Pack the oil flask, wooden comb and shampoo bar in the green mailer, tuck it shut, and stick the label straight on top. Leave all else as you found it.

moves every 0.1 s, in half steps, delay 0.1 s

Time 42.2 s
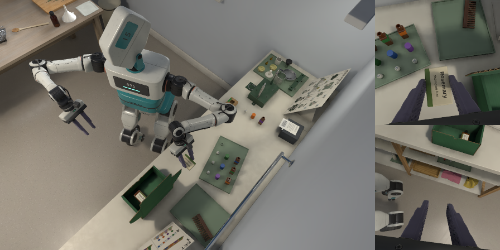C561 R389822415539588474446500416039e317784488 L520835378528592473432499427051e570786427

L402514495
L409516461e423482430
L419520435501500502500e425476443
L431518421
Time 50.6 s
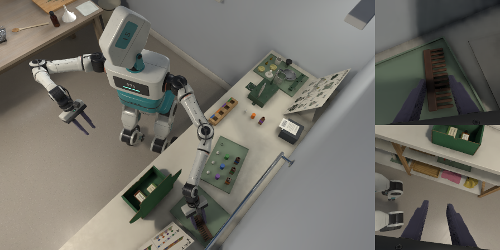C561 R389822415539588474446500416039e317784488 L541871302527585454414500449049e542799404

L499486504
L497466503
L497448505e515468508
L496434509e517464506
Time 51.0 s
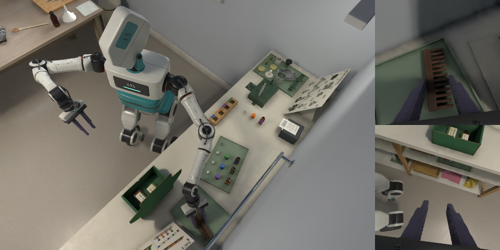C561 R389822415539588475446500416039e317784488 L540866303527585454414500449049e545795404

L494426509
L496432509
L496442507
L499462506
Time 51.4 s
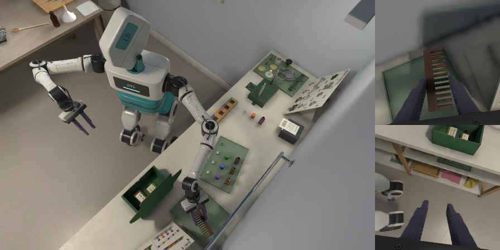C561 R389822415539588474446500416039e317785488 L539851305527585454414500449049e548789406

L498478501
L498490500
hold
hold
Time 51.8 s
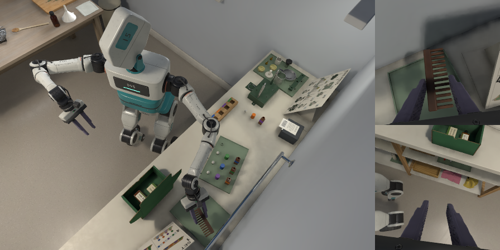C561 R389822415539588474446500416039e317785488 L539847305527585455414500449049e548788406

L500494508500502500500
L499488520500506500500
L497478538502508500500
L493468556502512500500
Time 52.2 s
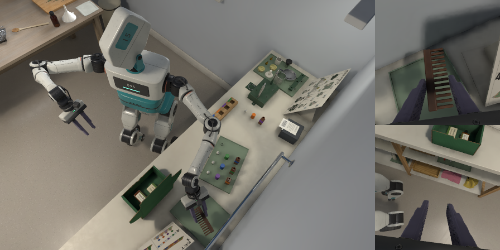C561 R389822415539588475446500416039e317785488 L539845308526585454412500452049e553787409

L488458573502516500500
L489450586504518501500
L488448590506518499500
L488448590506518499500
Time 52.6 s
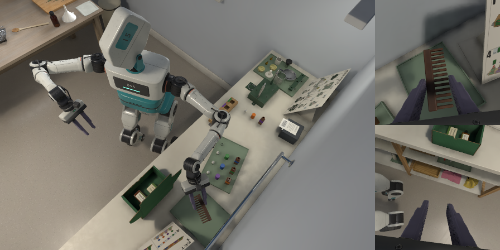C561 R389822415539588475446500416039e317785488 L536835325520585452407501463049e565785421

L488450592506518499500
L488448592504520501500
L482450592506522501500
L476452591506524499500
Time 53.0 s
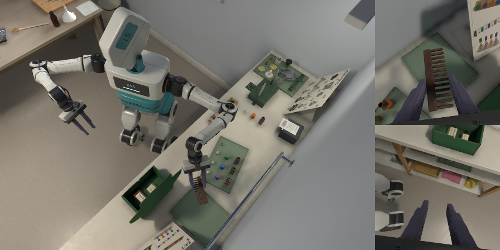C561 R389822415540588475446500416039e317785488 L534823345513586451403502477049e574786433

L464454588506526499500
L452458587508530500500
L439462582508536500500
L428468575508540500500
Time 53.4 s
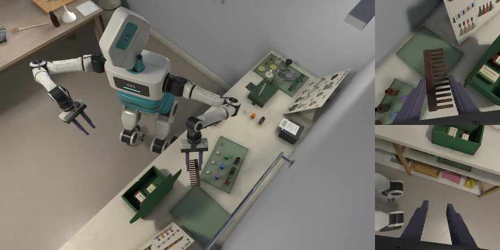C561 R389822415539588475446500416039e317785488 L525813365503588452400503499049e576786438

L416478566508542500500
L406490555508544500500e482478473
L400510529508542500500e478472466
L401530500506540499500e472480456
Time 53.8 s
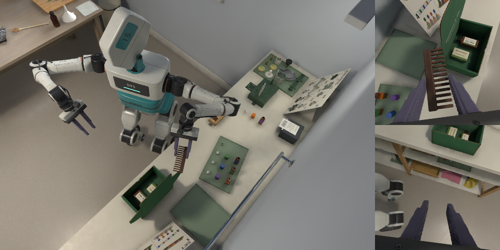C561 R389822415539588474446500416039e317785488 L506809378490590458405503530049e573782433

L414548473506532501500
L427562455504524501500
L437566445502520500500
L440566442501518502500
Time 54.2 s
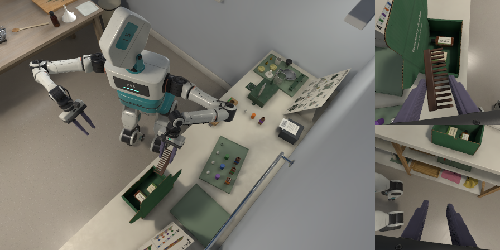C561 R389822415539588474446500416039e317785488 L488821371482592465414502550049e565781422

L441566440501516502500
L441568440500516500500
L441568440500516500500e449508455
L444568441500516502500
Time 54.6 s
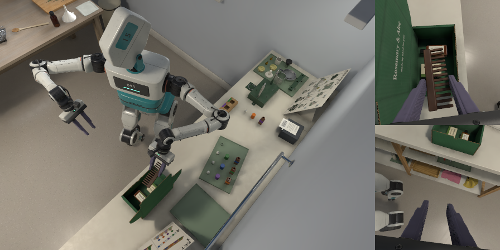C561 R389822415539588474446500416039e317785488 L475836358478593470421501561049e555783412

L459572451494512507500
L474580465489508512500
L491578477484504515500
L503570488484502515500
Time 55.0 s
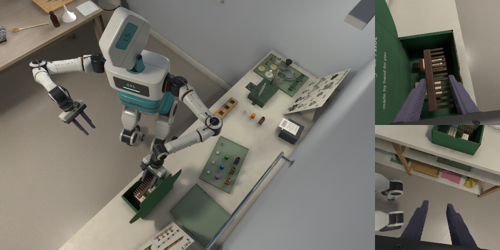C561 R389822415539588474446500416039e317785488 L467852349470590468426500568049e553790409

L505556495487500511500
L503542497492500506500
L500530500
L502524500500500500516
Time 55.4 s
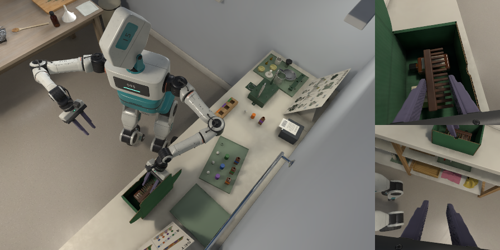C561 R389822415539588474446500416039e317785488 L468864348464585461427500568049e556795412

L502514500
hold
hold
hold
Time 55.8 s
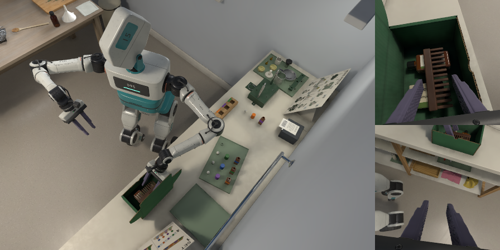C561 R389822415539588474446500416039e317785488 L468866348464585461427500568065e556796412

hold
L500490500
L500478500
L500460498
L500442500e504474501
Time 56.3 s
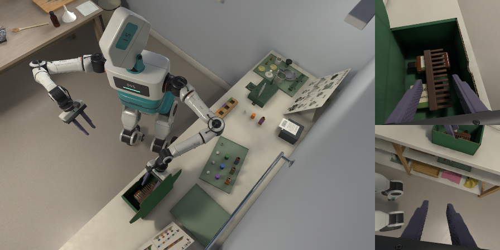C561 R389822415539588474446500416039e317785488 L468863348464585461427500568065e556795412

L495422503500502500500
L488412507498506500519
L464424520497520497500
L440440535493532494500
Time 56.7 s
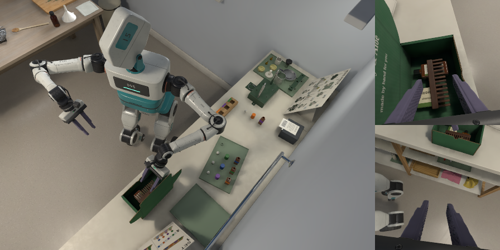C561 R389822415539588474446500416039e317785488 L466845349463584461429501571067e556788412

L426452544491540494500
L418458548491546494500
L418462550489546493500e455478473
L418462550489546493500e453474474
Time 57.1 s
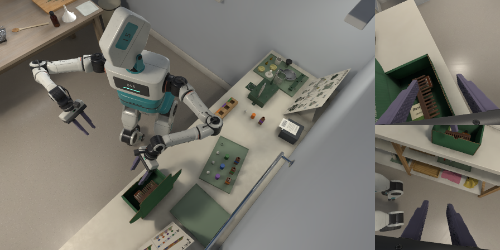C561 R389822415539588475446500416039e317785488 L449835359456584469456510589084e547784406

L419462552491546494500
L420462550491544494500
L425464547491542494500
L429468544491540494500
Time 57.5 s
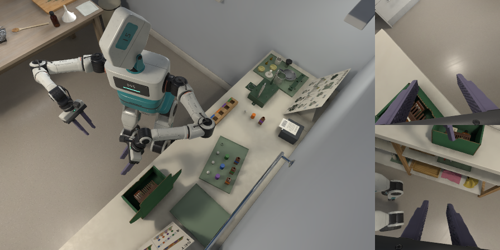C561 R389822415539588475446500416039e317785488 L431826371452585479489519598084e535779401

L441472537493534496500
L456478528495526497500
L471486518496516499500
L483492512498510500500
